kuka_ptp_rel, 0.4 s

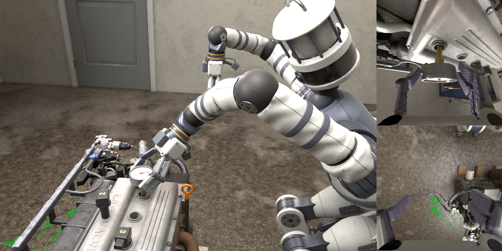R joints 163 60 81 103 -70 -105 44, 440 -301 711, 0 0 -100, 0 100 0, 120. L joints 168 3 42 93 -96 -67 121, 613 135 635, 60 43 -67, -59 81 0, 82. Torso joints 151. Camera 397 816 1167, 11 -88 -46, -99 -13 1

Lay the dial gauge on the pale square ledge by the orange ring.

R: PTP_REL {A1 -0.11, A2 0.04, A3 -0.05, A4 0.04, A5 -0.07, A6 0.10, A7 -0.03}
R: GRIP(120.0)
L: PTP_REL {A1 -0.72, A2 0.23, A3 0.65, A4 0.22, A5 -1.50, A6 -1.17, A7 0.79}
L: GRIP(56.4)
